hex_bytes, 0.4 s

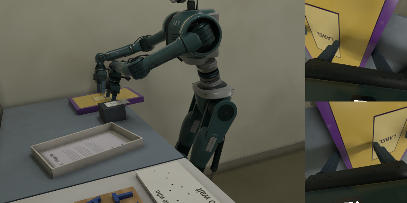R -361 527 2036, -5 92 -38, 43 -33 -84, 87. L -284 526 1852, -32 92 22, 31 33 -89, 86. Base. Camera 1385, -3 29 96, 100 9 0

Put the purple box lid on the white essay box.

7E782E7A580080080039A7ED7DF7A380080080039E800800800
